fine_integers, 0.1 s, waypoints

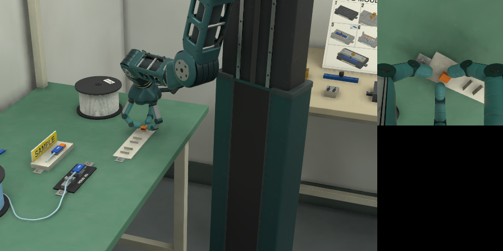R -46 -357 814, 1 0 -100, 93 37 0, 27, tips 0 -22 137, 19 11 137, -19 11 137. Base. Camera 1117 745 1618, -70 -56 -45, -63 77 2
-4555,-35742,81365,17565,25965,-6,2722,0,-2227,13664,1902,1098,13650,-1861,1075,13672,0,0,0

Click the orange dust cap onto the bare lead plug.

-4556,-35717,81365,17566,25965,-6,1758,0,-1791,13670,1502,798,13650,-1361,775,13672,2,1,-6
